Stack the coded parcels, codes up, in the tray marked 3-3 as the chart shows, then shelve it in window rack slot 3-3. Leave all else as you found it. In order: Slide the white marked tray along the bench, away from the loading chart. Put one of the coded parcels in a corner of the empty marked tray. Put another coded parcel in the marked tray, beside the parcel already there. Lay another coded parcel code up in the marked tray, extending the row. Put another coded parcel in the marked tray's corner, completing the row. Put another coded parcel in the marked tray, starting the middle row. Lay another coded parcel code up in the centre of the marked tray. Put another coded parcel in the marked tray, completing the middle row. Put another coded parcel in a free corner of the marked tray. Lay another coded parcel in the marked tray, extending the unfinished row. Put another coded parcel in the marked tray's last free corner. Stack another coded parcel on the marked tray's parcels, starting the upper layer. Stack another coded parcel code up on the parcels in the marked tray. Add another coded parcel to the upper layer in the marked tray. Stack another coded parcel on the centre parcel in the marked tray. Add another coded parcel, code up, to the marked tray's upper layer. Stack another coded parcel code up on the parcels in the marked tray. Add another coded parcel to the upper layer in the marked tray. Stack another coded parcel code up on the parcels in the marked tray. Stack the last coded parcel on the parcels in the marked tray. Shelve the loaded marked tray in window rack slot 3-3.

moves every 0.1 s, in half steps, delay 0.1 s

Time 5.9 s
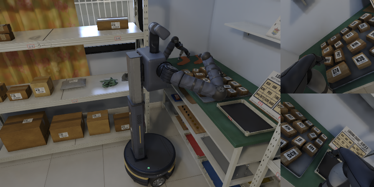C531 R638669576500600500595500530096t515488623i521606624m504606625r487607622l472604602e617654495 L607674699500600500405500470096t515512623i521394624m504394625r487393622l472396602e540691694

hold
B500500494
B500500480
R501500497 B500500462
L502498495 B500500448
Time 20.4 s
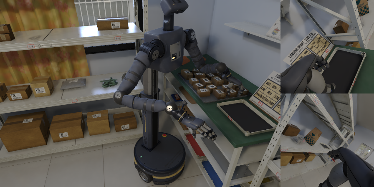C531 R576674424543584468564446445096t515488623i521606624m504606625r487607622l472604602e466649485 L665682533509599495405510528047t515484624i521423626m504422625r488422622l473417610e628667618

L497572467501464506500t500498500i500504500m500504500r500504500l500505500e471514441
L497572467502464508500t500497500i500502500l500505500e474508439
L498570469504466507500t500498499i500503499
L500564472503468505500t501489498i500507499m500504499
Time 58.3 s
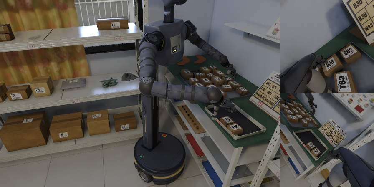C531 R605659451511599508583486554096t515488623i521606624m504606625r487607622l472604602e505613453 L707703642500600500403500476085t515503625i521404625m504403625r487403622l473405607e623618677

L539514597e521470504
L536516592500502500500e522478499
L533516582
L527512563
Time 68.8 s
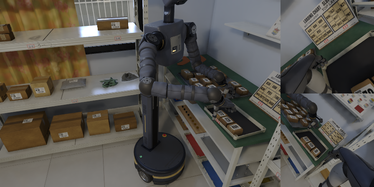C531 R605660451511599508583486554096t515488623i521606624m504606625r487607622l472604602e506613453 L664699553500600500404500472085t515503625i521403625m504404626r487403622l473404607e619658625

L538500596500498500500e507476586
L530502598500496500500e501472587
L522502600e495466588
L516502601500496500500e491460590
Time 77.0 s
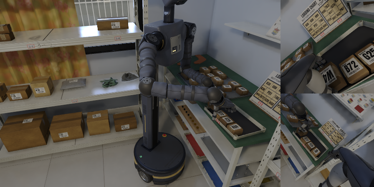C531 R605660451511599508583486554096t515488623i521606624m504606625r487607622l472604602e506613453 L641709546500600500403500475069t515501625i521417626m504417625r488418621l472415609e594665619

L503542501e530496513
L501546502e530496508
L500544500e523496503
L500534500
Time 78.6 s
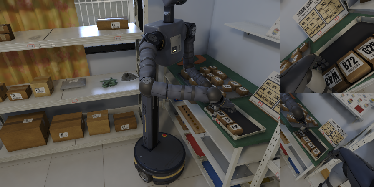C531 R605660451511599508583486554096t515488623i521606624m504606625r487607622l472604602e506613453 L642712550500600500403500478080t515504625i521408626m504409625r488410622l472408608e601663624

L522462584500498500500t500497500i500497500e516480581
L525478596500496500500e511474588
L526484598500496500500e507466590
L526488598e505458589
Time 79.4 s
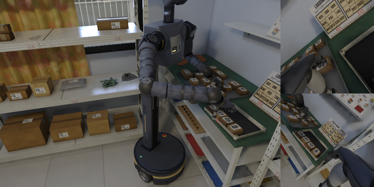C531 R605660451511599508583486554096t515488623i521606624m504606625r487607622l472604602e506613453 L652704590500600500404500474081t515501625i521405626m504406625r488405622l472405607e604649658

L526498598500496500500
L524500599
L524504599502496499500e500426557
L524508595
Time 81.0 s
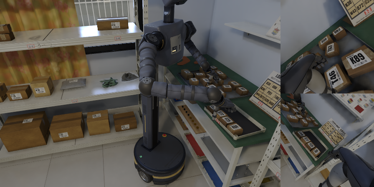C531 R605659451511599508583486554096t515488623i521606624m504606625r487607622l472604602e506613453 L664715632500600500405500469081t515501625i521405626m504406625r488405622l472405607e602623682

L500540500
L500534500498500501500
L500522500
L500510500
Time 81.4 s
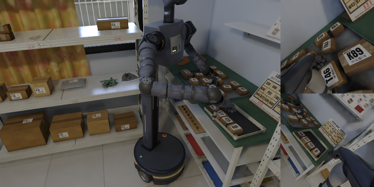C531 R605659451511599508583486554096t515488623i521606624m504606625r487607622l472604602e506613453 L664722632500600499405500469081t515501625i521405626m504406625r488405622l472405607e601628679

L498504501
hold
hold
Lt500497500i500503500m500504500r500504500l500504502
Lt500496500m500505500l500505502
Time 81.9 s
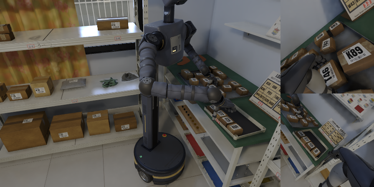C531 R605659451511599508583486554096t515488623i521606624m504606625r487607622l472604602e506613453 L663723632500600499405500469081t515501625i521405626m504406625r488405622l472405607e601628679

Li500503500m500505500r500504500
Lt500497500i500503500m500505500r500504500l500505501
Lt500497500i500503500m500505500r500505500l500505500
Lt500501500i500503500m501500500l500504500
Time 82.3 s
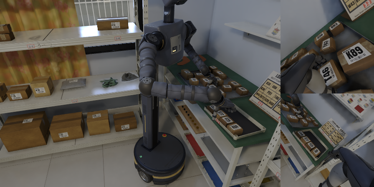C531 R605659451511599508583486554096t515488623i521606624m504606625r487607622l472604602e506613453 L663723632500600499405500469073t515497625i521409626m504411625r488410622l472412609e601628679

Li500503500m500499500r500505500l500504500
Li500503500r500499500l500505500
Li500504500l500505500
Lt500501500i500499500l500504500
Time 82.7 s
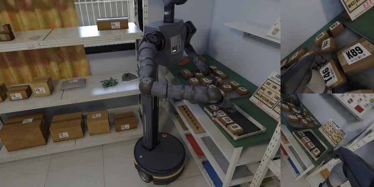C531 R605659451511599508583486554096t515488623i521606624m504606625r487607622l472604602e506613453 L663723632500600499405500469073t515499625i521412626m504411625r488413622l472417609e601628679

Lt500495501i500501500m500502500r500501500l500495500
Lt500488501i500504500m500503500r500501500
Lt500484501i500507500m500504500
L500496500t500486500i500508500r500502500
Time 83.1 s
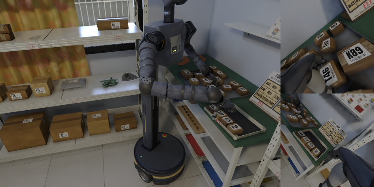C531 R605659451511599508583486554096t515488623i521606624m504606625r487607622l472604602e506613453 L663723632500600499405500469070t515497625i521412626m504412625r488412622l472415609e601628679

L500486500m500504500
L501468502e510478513
L501450497m500504499e514466517
L501430486e517462518
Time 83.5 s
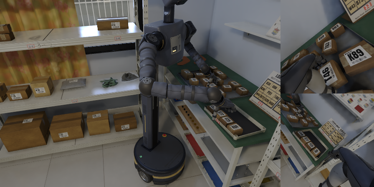C531 R605659451511599508583486554096t515488623i521606624m504606625r487607622l472604602e506613453 L664716632500600500405500469069t515496625i521412626m504412626r488412622l472414609e602623682

L502420467e522470510
L506436437e532502491
L511460411e539540467
L512474396e540562450
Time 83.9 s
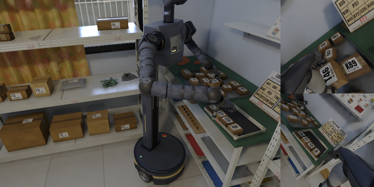C531 R605659451511599508583486554096t515488623i521606624m504606625r487607622l472604602e506613453 L664703622500600500405500469069t515496625i521412626m504412625r488412622l472414609e606621682

L511480395
L511484395500502500500
L511484395
L510486396
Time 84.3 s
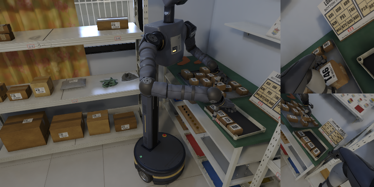C531 R605659451511599508583486554096t515488623i521606624m504606625r487607622l472604602e506613453 L667698596500600500405500470069t515496625i521412626m504412625r488412622l472414609e615640664

L511488395
L511488395500502500500e530548403
L511490395e529540401
L511490395e522534398
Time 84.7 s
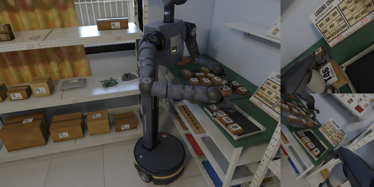C531 R605659451511599508583486554096t515488623i521606624m504606625r487607622l472604602e505613453 L670696572500600500404500471069t515496625i521412626m504412625r488412622l472414609e621652642

L511490395e520526397
L511492395498502501500e520518397
L510494396e515512397
L510494396e512504396
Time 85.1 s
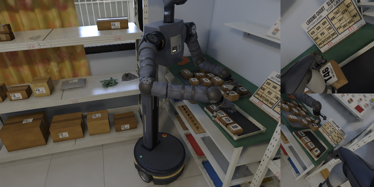C531 R605660451511599508583486554096t515488623i521606624m504606625r487607622l472604602e505613453 L673694549499600500404499471069t515496625i521412626m504412625r488412622l472414609e626656619

L511494395e512494396
L511496395499502498500
L510498396
L510500396
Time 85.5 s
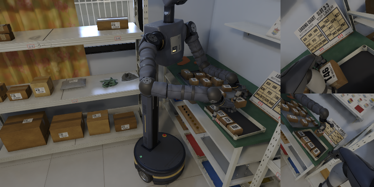C531 R605659451511599508583486554096t515488623i521606624m504606625r487607622l472604602e505613453 L675694525500600500404500472069t515496625i521413626m504412625r488412622l472414609e628654596

L510502396
L510504400
L510506412
L507506432500502500500
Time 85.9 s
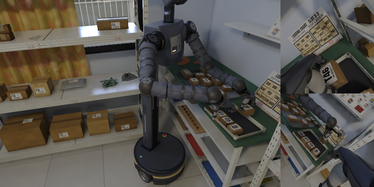C531 R605660451511599508583486554096t515488623i521606624m504606625r487607622l472604602e505613453 L677695503500600500404500472069t515496625i521413626m504412625r488412622l472414609e627645573

L504506454e507466455
L502502478e510480481
hold
L501500502
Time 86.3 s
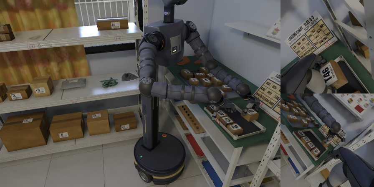C531 R605660451511599508583486554096t515488623i521606624m504606625r487607622l472604602e505613453 L678695496500600500404500473069t515496625i521413626m504412625r488412622l472414609e628640567

hold
hold
R500510500e500510500 L500510500e499512503
R500526500e500526500 L501526502e499528503
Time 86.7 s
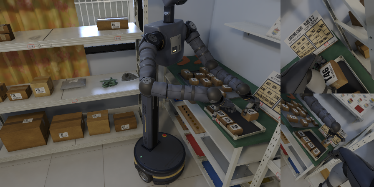C531 R605660451512599508583486554096t515488623i521606624m504606625r487607622l472604602e506613453 L678695497500600500404500473069t515496625i521413626m504412625r488412622l472414609e628640567

R500540500e500538500 L498540501e498540501
R500546500e500544500 L500544500e500542500
R500542500e500544500 L500542500e500542500
R500530500e500536500 L500532500e501538502
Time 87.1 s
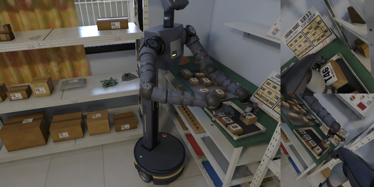C531 R605670451511599508583486554096t515488623i521606624m504606625r487607622l472604602e506623453 L678706497500600500404500473069t515496625i521413626m504412625r488412622l472414609e628650567

R500514500 L500516500e501522502
Le500504500
R499500503
L498500501
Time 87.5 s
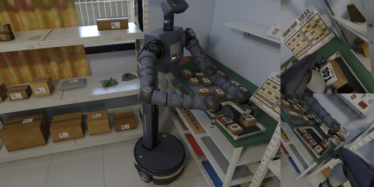C531 R605672451512599508583486554096t515488623i521606624m504606625r487607622l472604602e506626453 L678708497500600500404500473069t515496625i521413626m504412625r488412622l472414609e628653567

hold
hold
L499514498
L497530499499502498500
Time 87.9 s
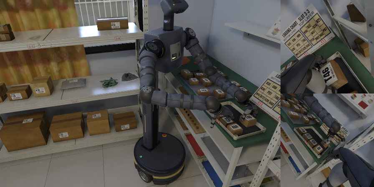C531 R605672451511599508583486554096t515488623i521606624m504606625r487607622l472604602e505626453 L678709497500600500404500473069t515496625i521413626m504412625r488412622l472414609e628652566

L497540499
L498544501e503494494
L500540500e509488492
L503536501e506488490
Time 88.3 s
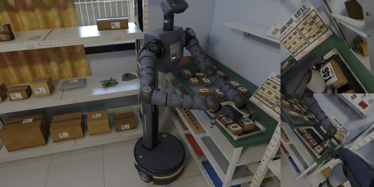C531 R605672451511599508583486554096t515488623i521606624m504606625r487607622l472604602e505626453 L678718497501600500403501474069t515496625i521413626m504412625r488412622l472414609e628651565

L500528500e503490489
L500516500t500490500i499507500m501503500r500502500e503492494
L498508501t500496500i500503500m500501500r500501500
Lt500501500i500499500m500499500r500499500
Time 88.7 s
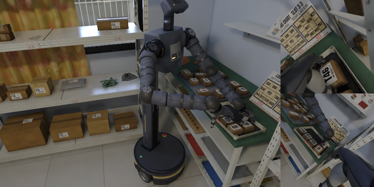C531 R605672451511599508583486554096t515488623i521606624m504606625r487607622l472604602e506626453 L678723496501600500403500474070t515497625i521412626m504412625r488412622l472414609e628650563

Lt500502500i500498500m500498500r500498500l500498500
Lt500502500i500497500m500497500r500497500l501500501
Ll501499500
Ll500498500
L503496501498500508500i500497500m500497500r500496500l499494498
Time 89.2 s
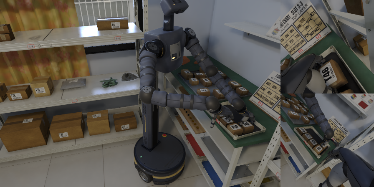C531 R605672451511599508583486554096t515488623i521606624m504606625r487607622l472604602e505626453 L678723496500600500403500474075t515499625i521409626m504409625r488409622l473413610e628650564

L504492502495500516500l499493498
L507488505495500519500l500494498
L506488506493500525500
L506488506493500525500
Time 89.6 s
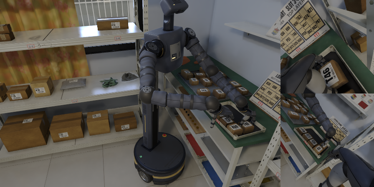C531 R605672451511599508583486554096t515488623i521606624m504606625r487607622l472604602e505626453 L678721497488599496404488474078t515499625i521407626m504406625r488406622l472405607e632649566

L505488504496500521500
L498492501498500513500t500501500
L489498497
L484502495
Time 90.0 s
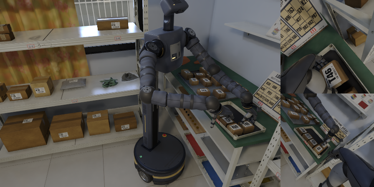C531 R605672451511599508583486554096t515488623i521606624m504606625r487607622l472604602e505626453 L678719497475597493407474475079t515500625i521407626m504406625r488406622l472405607e633649567

L482500496
L485500497
L486500496
L486500496
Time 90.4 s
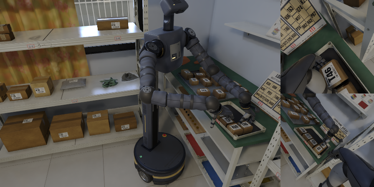C531 R605672451511599508583486554096t515488623i521606624m504606625r487607622l472604602e505626453 L674719496475597493407475475079t515500625i521406626m504406625r488406622l472405607e632650567

L485500497
L492496498
L500490500
L501476502
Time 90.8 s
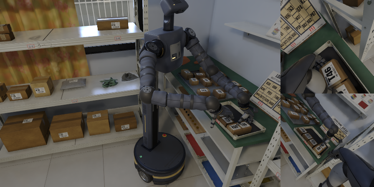C531 R605672451511599508583486554096t515488623i521606624m504606625r487607622l472604602e506626453 L672719496476597493407475475080t515500625i521406625m504406625r488406622l472405607e631651567

L501462502
L501446502
L500432500
L500438500
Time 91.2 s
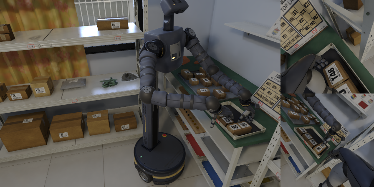C531 R605672451511599508583486554096t515488623i521606624m504606625r487607622l472604602e506626453 L672711496476597493407475475080t515500625i521406626m504406625r488406622l472405607e633651569

L500456500
L500476500
hold
hold
